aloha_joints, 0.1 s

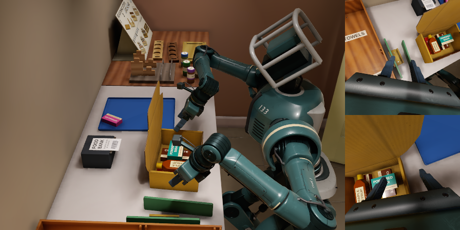R joints 99 31 -85 127 -110 99 101, 420 -83 121, 53 -6 -84, -14 -99 -1, 88. L joints 4 92 27 114 -70 82 -7, 407 360 224, 47 -34 -82, -58 -81 0, 41. Torso joints 276. Base. Camera 380 1213 1005, 4 -84 -55, -100 -5 -1
[0.071, 1.610, 0.464, 1.986, -1.215, 1.426, -0.120, 0.37, 1.733, 0.536, -1.487, 2.208, -1.919, 1.735, 1.763, 0.80, 0.276, 0.000, 0.000, 0.000]

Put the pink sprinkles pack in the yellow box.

[0.071, 1.614, 0.464, 1.986, -1.213, 1.426, -0.119, 0.37, 1.747, 0.719, -1.499, 2.280, -1.907, 1.706, 1.701, 0.56, 0.276, 0.000, 0.000, 0.000]
